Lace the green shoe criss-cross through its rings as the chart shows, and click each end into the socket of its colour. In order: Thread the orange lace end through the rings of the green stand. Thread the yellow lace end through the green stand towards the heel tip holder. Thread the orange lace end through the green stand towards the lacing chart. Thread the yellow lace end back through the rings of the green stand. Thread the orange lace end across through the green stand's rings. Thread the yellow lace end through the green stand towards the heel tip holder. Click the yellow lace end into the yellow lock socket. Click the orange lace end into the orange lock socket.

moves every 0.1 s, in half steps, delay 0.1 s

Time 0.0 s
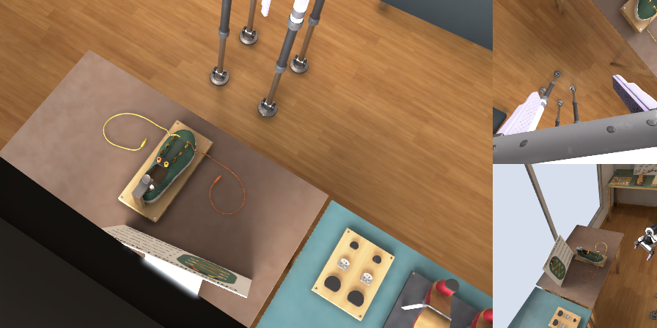C569 R548834487495599485409489461110e617826530

hold
B503497500
B512489500
B521479500
B527473500
B527474500
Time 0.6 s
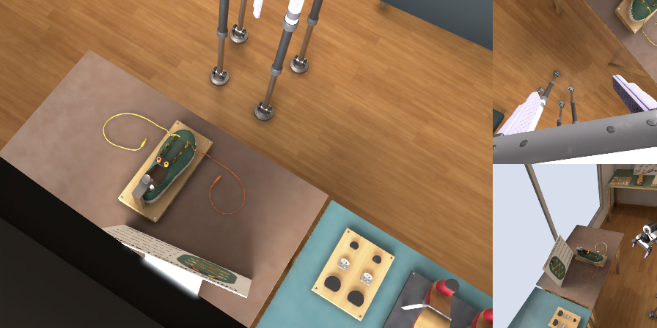C569 R538834484495599485409489461110e607826527

B521480500
B510490500
hold
hold
hold
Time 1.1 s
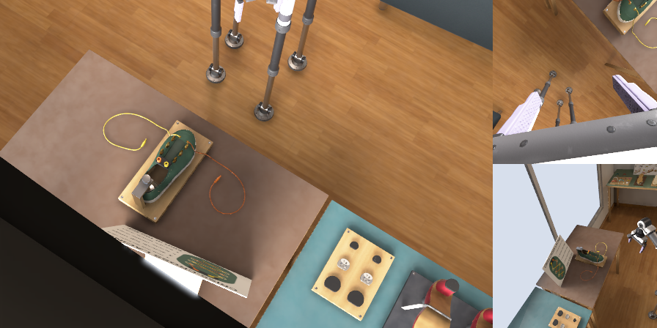C569 R531834482495599485409489461110e600826525

hold
hold
hold
R498510487498504500460e500494510
R493522472494508501460e500490520
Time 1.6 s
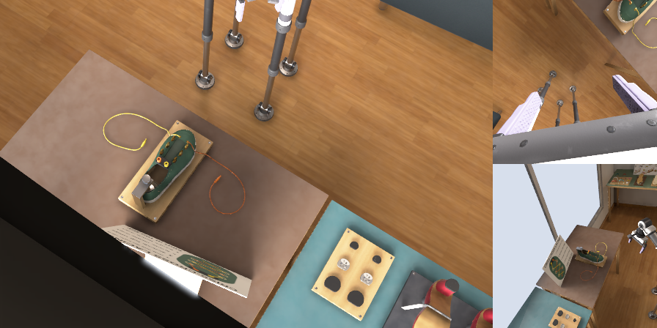C569 R530834482495599485408489461110e600826525

R487538451490514500460e500486522
R483554431484520499500e498486520
R483564419482524501500e503510496
R480568415480526500460
R479570410480528500467
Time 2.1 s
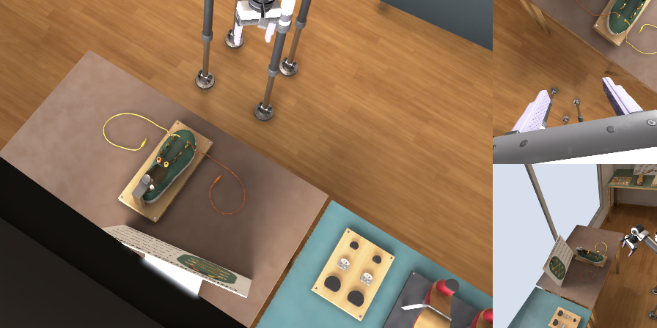C569 R525849463491596474403486482067e600826525

R479572410480528500500
R478572412480528500500
R478572412480526500500
R478570412480526500500
R478570414480528500500
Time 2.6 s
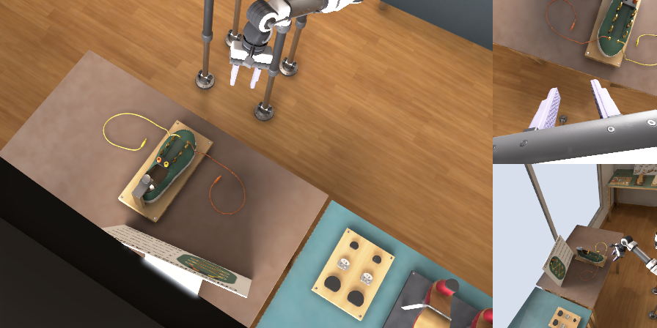C569 R520867441483591462402484507048e600839515

R480570415480528500500
R480570415480526500500
R478570414480526500500
R478570414480526500500
R480570415480526500500
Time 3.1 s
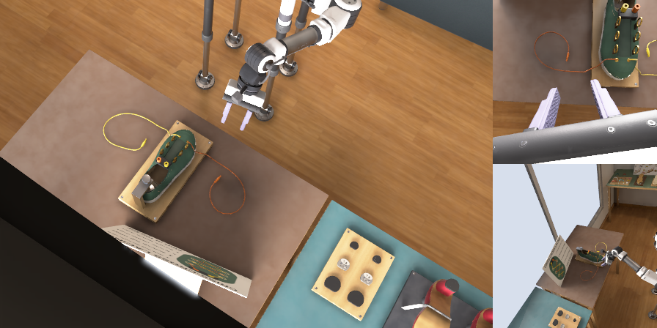C569 R513887416470582452408488537048e597859503

R480570415480526500500
R478572414480528500500
R478574414480528498500
R481572421482524499500
R484566434484520501500
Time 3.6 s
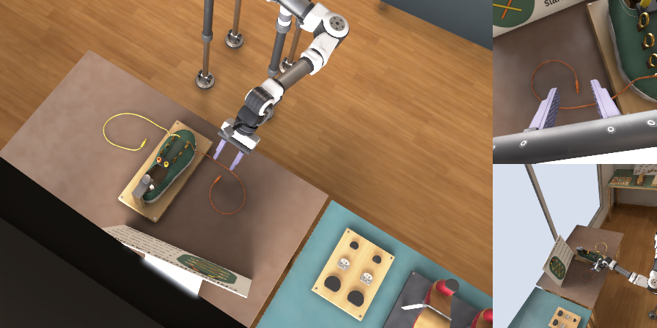C569 R507907393457574448420497560048e589874494

R490560455488514500500
R495552475494508501500
R498538489
R501524496
R500510500
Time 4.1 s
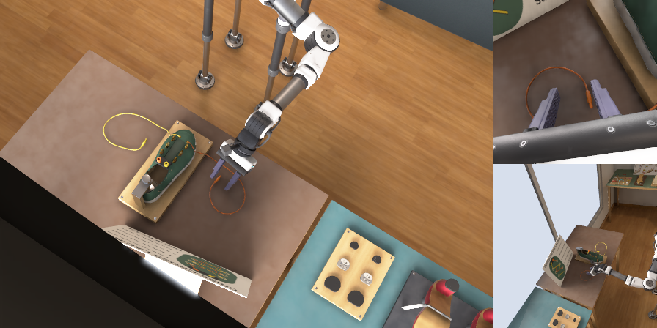C569 R505919386453570447425500566048e585881492

hold
hold
R500502500500500500468
R495502503500500498500
R493502505500498498500
R491502506
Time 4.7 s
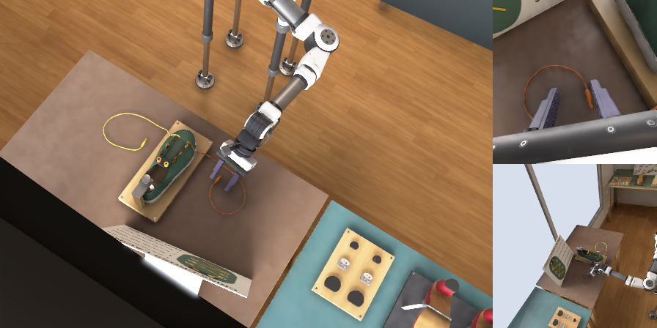C569 R505919387453570447425500566048e585881492

R491504506
R491504504502498498500
R491502504
R491502504
R493504505500498500500
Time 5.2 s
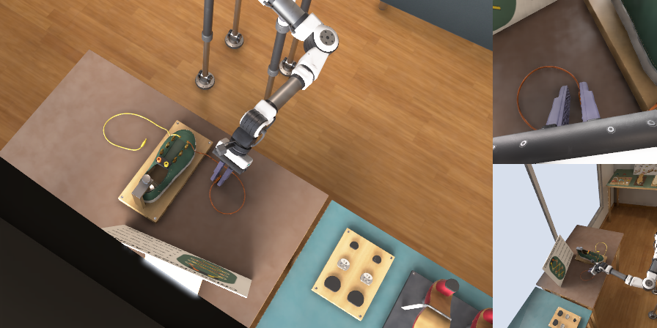C569 R502920388455572447424500565016e585881491

R495506503
R498508500
R500510498
R498510498
R498510500
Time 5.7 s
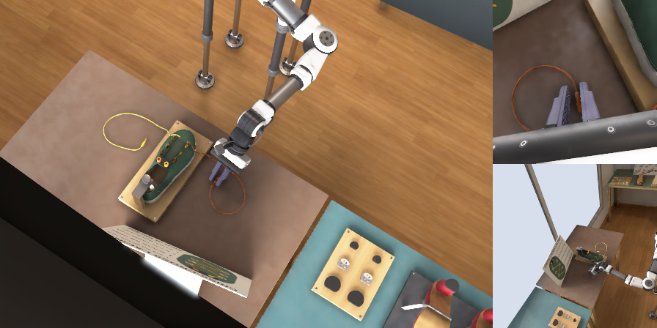C569 R501922389455572446423500564016e584882491

R498510500
R500510500
R500508500
R500500500
hold
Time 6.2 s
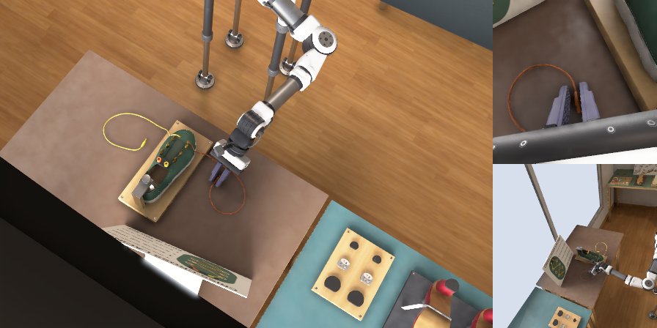C569 R501924388455571446423500564016e584883491

hold
hold
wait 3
R500500500500500498484
hold
hold
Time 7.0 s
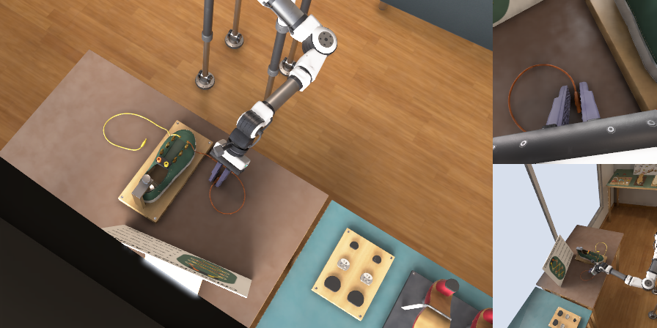C569 R501924388456572447423501564016e584883491

hold
hold
hold
hold
hold
R500490502
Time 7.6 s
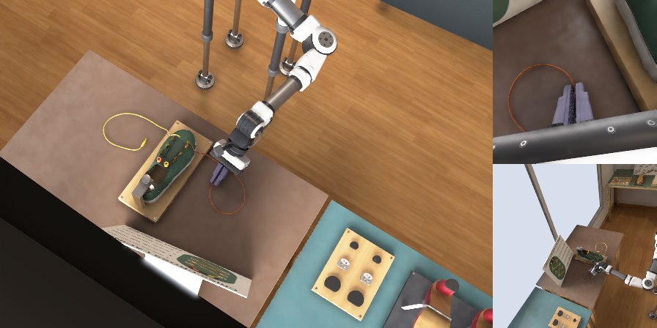C569 R501924388456572447423500564005e584883491

R499480506500500502500
R498466510499492504500
R498456512499482506500
R495456513498468510500
R495462513499454514500
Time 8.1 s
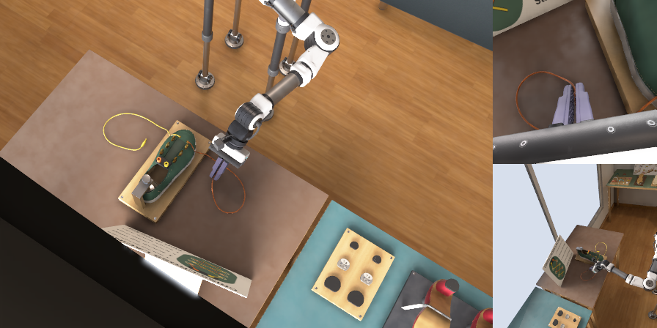C569 R501914391460570440415497553005e586882493

R495468515499444516500
R493470517499440518500
R494470519496440520500
R496470522497438518500
R495472524499438518500
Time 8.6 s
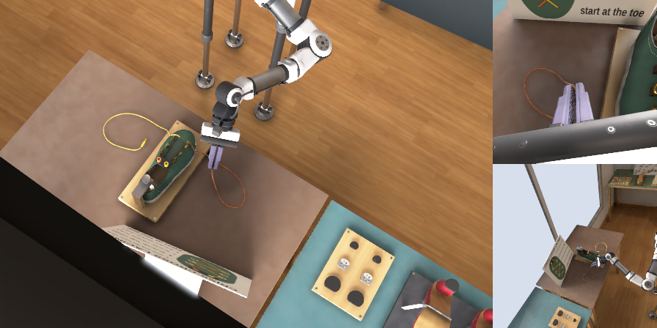C569 R500906396487564424402481501005e579892491

R493472525499438518500e453518460
R493474527497440518500e463480450
R495474527497440518500e471444441
R494474529499440518500e467428437
R492474533499440518500e461428438
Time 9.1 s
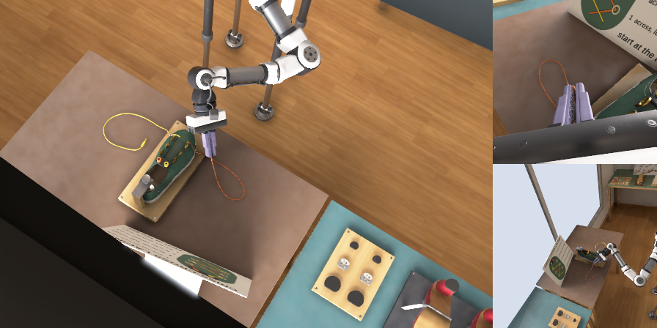C569 R499898404520563425422464449005e570885478

R485476536499442516500e452434440
R477482534499448516500e450418444
R463490532500462512500e451402450
R452498529501478506500e453412460
R442510526501490504500e447438467
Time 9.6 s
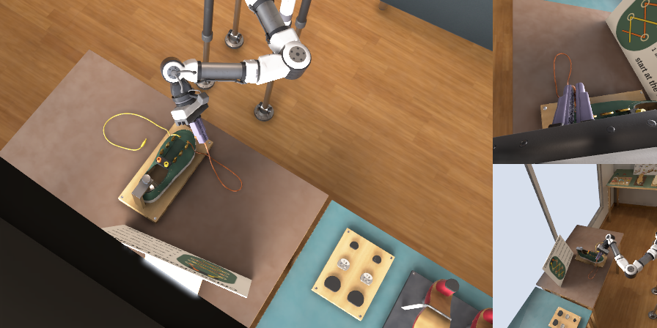C569 R492895412540566436451456425005e560867466

R442516517e448464474
R454520507e455476481
R467518500e468472486
R480516498e481476492
R491510496
